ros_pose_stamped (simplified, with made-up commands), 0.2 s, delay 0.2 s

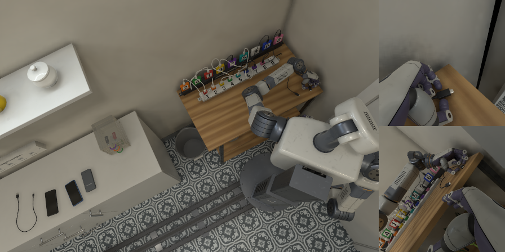R 292 12 842, -4 100 2, 100 3 2, 96, tips 15 -12 123, 21 106 124, 4 106 125, -13 107 122, -28 104 102. L 550 40 816, -36 -25 -90, -56 83 0, 10, tips 18 -29 106, 18 -65 108, 7 -44 74, -10 -40 66, -21 -39 59. Base. Camera -323 255 2256, 23 25 -94, 42 -90 -13
right_pose: {position: {x: 0.2916, y: 0.0120, z: 0.8417}, orientation: {x: -0.482, y: -0.507, z: -0.500, w: 0.510}}
right_gripper: {position: 0.0960}
right_thumb: {thumb_x: 0.0150, thumb_y: -0.0120, thumb_z: 0.1231}
right_index: {index_x: 0.0211, index_y: 0.1057, index_z: 0.1242}
right_middle: {middle_x: 0.0040, middle_y: 0.1063, middle_z: 0.1253}
right_ring: {ring_x: -0.0125, ring_y: 0.1067, ring_z: 0.1216}
right_little: {little_x: -0.0281, little_y: 0.1044, little_z: 0.1022}
left_pose: {position: {x: 0.5497, y: 0.0403, z: 0.8162}, orientation: {x: 0.286, y: -0.932, z: 0.068, w: 0.213}}
left_gripper: {position: 0.0100}
left_thumb: {thumb_x: 0.0177, thumb_y: -0.0293, thumb_z: 0.1060}
left_index: {index_x: 0.0178, index_y: -0.0647, index_z: 0.1077}
left_middle: {middle_x: 0.0066, middle_y: -0.0440, middle_z: 0.0742}
left_ring: {ring_x: -0.0096, ring_y: -0.0404, ring_z: 0.0656}
left_little: {little_x: -0.0213, little_y: -0.0393, little_z: 0.0594}
base: {forward: 0.0000, left: 0.0000, turn_left: 0.000}

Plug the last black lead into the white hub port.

right_pose: {position: {x: 0.2922, y: 0.0118, z: 0.8415}, orientation: {x: -0.482, y: -0.507, z: -0.500, w: 0.510}}
right_ring: {ring_x: -0.0126, ring_y: 0.1067, ring_z: 0.1216}
left_pose: {position: {x: 0.5497, y: 0.0403, z: 0.8122}, orientation: {x: 0.287, y: -0.931, z: 0.067, w: 0.214}}
left_gripper: {position: 0.0026}
left_thumb: {thumb_x: 0.0169, thumb_y: -0.0343, thumb_z: 0.1059}
left_index: {index_x: 0.0179, index_y: -0.0596, index_z: 0.1076}
left_middle: {middle_x: 0.0066, middle_y: -0.0440, middle_z: 0.0744}
left_ring: {ring_x: -0.0096, ring_y: -0.0404, ring_z: 0.0657}
left_little: {little_x: -0.0209, little_y: -0.0396, little_z: 0.0586}
base: {forward: -0.0001, left: 0.0000, turn_left: 0.000}
